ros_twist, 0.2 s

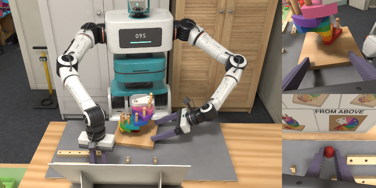R 616 -206 832, 0 -1 -100, -25 -97 1, 29. L 419 43 845, -23 -84 -50, -96 27 0, 108. Base. Camera 1426 -102 1681, -84 7 -53, 9 100 -1

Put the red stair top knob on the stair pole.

right_twist: {linear: {x: -0.014, y: 0.013, z: 0.106}, angular: {x: 0.00, y: 0.00, z: 0.14}}
right_gripper: {position: 0.000}
left_twist: {linear: {x: 0.000, y: 0.000, z: 0.000}, angular: {x: 0.00, y: 0.00, z: 0.00}}
left_gripper: {position: 0.108}
cmd_vel: {linear: {x: 0.000, y: 0.000}, angular: {z: 0.00}}
